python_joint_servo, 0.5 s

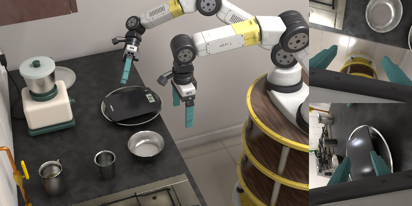R joints 35 52 10 62 44 67 -39, 775 -320 97, 44 70 -56, 3 -63 -77, 50. L joints -9 31 0 69 -9 80 10, 665 112 218, 0 0 -100, 0 -100 0, 110. Camera 1057 1129 1160, -21 -74 -63, -95 30 -3
right.servo_j([0.613, 0.902, 0.182, 1.074, 0.768, 1.176, -0.674])
right.gripper.move(0.050)
left.servo_j([-0.156, 0.549, -0.008, 1.212, -0.157, 1.405, 0.177])
left.gripper.move(0.110)

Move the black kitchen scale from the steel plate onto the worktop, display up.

right.servo_j([0.612, 0.923, 0.188, 1.093, 0.772, 1.145, -0.701])
